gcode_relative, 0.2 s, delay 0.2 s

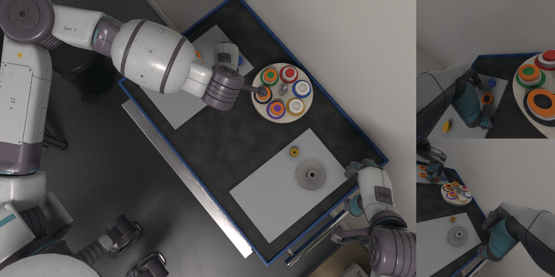R 770 -225 155, 1 0 -100, 82 57 1, 46, tips 21 25 153, 34 92 155, 9 91 155. L 761 227 20, 0 0 -100, -63 -77 0, 27, tips 24 -25 133, 25 -91 135, 9 -54 92. Base. Camera 486 -25 1042, 10 13 -99, 77 -63 0

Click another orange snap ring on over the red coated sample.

T1 G91 G1 X0.0 Y0.0 Z0.0 A0.0 B0.0 C0.0 S46.9
T2 G91 G1 X0.9 Y0.2 Z-2.2 A0.0 B0.0 C0.0 S27.4
